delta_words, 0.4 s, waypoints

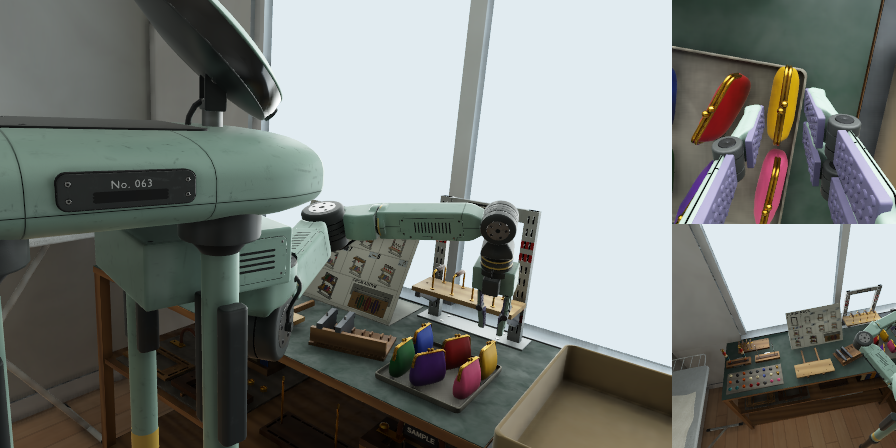R 368 439 1042, 14 95 26, 88 0 -48, 29. Base. Camera 1354, 1 23 97, 100 -6 0

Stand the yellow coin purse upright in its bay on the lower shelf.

R left 1 down 50 away 3 tipnear 1 cw 3 B500500500
